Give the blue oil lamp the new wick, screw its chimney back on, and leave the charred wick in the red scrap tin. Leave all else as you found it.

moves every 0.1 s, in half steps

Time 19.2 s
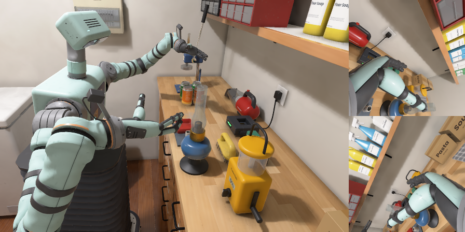C530 R491559365533483593590536474080t513490603i518589604m503590605e422625324 L525557499512492401410457493081t513510603i518411604m503411605e452597577

R498498502 L498498502
hold
Ri501500500
R496496500m501500500 L496496500
Ri502500500m502500500
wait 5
R496492502e494492497 L496492502e496488502
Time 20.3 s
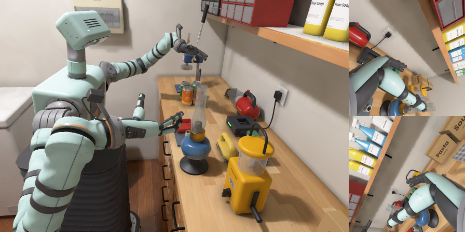C530 R491559365533483593590536474080t513490603i520589604m505590605e422625324 L525557499512492401410457493081t513510603i518411604m503411605e452597577

R496480502e481474494 L496478502e487464507
R494464501500500498500e473454493 L494462501500500498500e481442508
R492452501e473442493 L492452501e481434506
R494444499e479434491 L494444501e486432500
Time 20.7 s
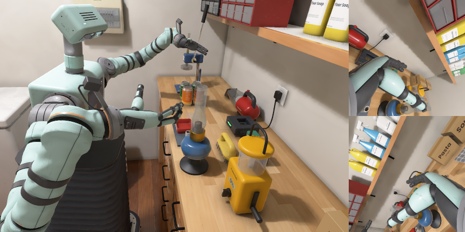C530 R490552365533482593590535475080t513490603i520589604m505590605e417616322 L524550499511492401409458493081t513510603i518411604m503411605e449586578

R498448500e483438492 L498448502e490438499
R500458500e484448496 L500458500e492450499
R502462500e486452498 L502464500e494456499
R500460500e486450498 L500460502e492452499
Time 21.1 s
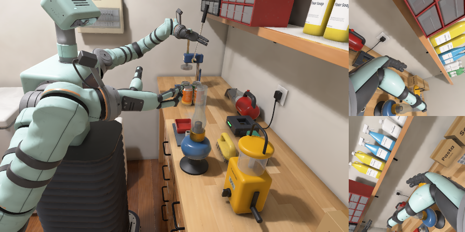C530 R490542365533482593590536475080t513490603i520589604m505590605e413603321 L524540499511492401409458493081t513510603i518411604m503411605e447574578

R498456502e486448496 L498456502e494450499
R498458502e488450497 L498458502e496454498
R498462502e488452499 L500464500e496458498
R500468500e484456500 L500470500e494458499
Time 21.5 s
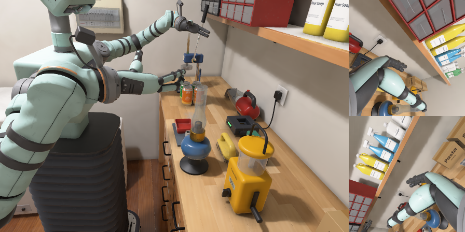C530 R490533365533482593590535475080t513490603i520589604m505590605e411592321 L524531499511492401409458493081t513510603i518411604m503411605e446563578

R502480500e484466500 L500480502500500502500e492466501
R500492500500500502500 L500492502e496482502
Re496494498 Le500496500
hold
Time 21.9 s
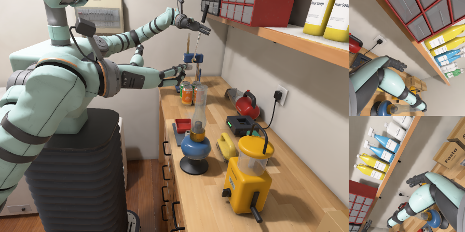C530 R491531365533483593590536475080t513490603i520589604m505590605e408588320 L525530499511492401410457493081t513510603i518411604m503411605e445559578

hold
hold
B500498502
B501488512
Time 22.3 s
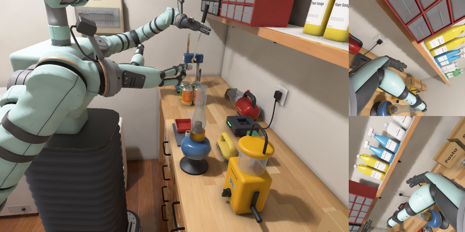C530 R491531365533483593590536475080t513490603i520589604m505590605e408587320 L525529500512492401410457493081t513510603i518411604m503411605e444559578

B503473527
B504463537
B504463538
B503472529
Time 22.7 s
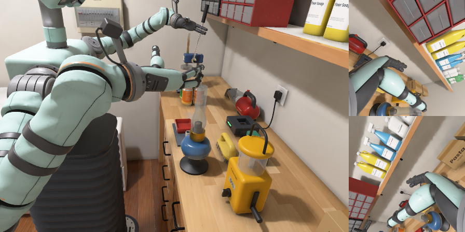C530 R501531359524483596592536484080t513490603i520589604m505590605e423588308 L521529497521492403411457484081t513510603i518411604m503411605e434559567

B501486514
hold
hold
hold
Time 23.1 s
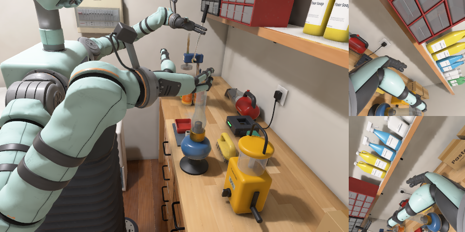C530 R503531360521483596592536486080t513490603i520589604m505590605e427587305 L520529498524491403411457482081t513510603i518411604m503411605e430559565

hold
hold
hold
hold
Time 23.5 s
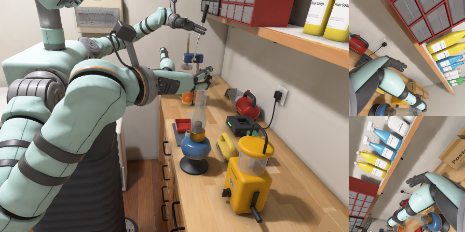C530 R503531358521483596592536486080t513490603i520589604m505590605e427587305 L520529496524492403411457482081t513510603i518411604m503411605e431559565

hold
hold
hold
Re527524513
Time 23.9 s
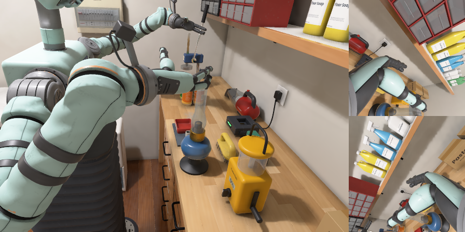C530 R503531360521483596592536486080t513490603i520589604m505590605e427587305 L520529498524492403411457482081t513510603i518411604m503411605e431559565

Re555546531
Re566548538
Re568542542
R498498504498500500500t500502501i500495501m500498500e566532542 L496500500t500498501i500502501m500502500
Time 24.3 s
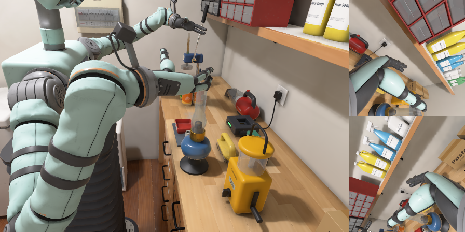C530 R504531359521483596592536486080t513490603i520589604m505590605e440597313 L520529497524492403411457482081t513510603i518411604m503411605e431559565

R501500522487502505500t500507501i500490501m500492500e540500517 L487520492502498498500t500493501i500507501m500508500
R505508541475504511500t500512501i500486501m500488500e516464488 L480548480506494497500t500489501i500511501m500512500
R509514557462506516500t500511501i500494500m500488500 L474570467513492493500t500494500i500507500m500511500
R514518568453506519500t500509500i500496500m500495500 L471588458515492492500t500496500i500504500m500505500
